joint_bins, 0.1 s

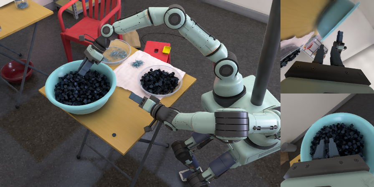R joints 26 27 6 69 31 36 126, 553 -385 165, 72 24 -66, 13 -97 -20, 17. L joints -3 41 26 120 139 42 106, 361 -177 129, 45 -88 -14, 55 15 82, 24. Torso joints 179. Camera 588 573 975, -22 -65 -72, -95 32 0

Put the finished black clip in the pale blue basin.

132 133 133 131 130 121 113 0 128 128 128 128 128 128 128 66 128
